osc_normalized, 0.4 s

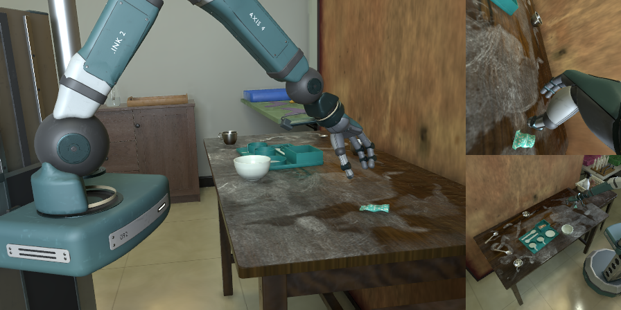R 518 366 77, 32 -10 -94, 49 87 7, 60, tips 15 9 125, 21 84 126, 4 84 125. Base. Camera 499 -542 315, -28 93 -22, 96 28 -5

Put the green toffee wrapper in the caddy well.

[0.114, -0.339, -0.131, -0.139, -0.076, 0.025, -0.24, 0.000, 0.000, 0.000, 0.000, 0.000, 0.000, 0.000, 0.000, 0.000, 0.000, 0.000, 0.000]
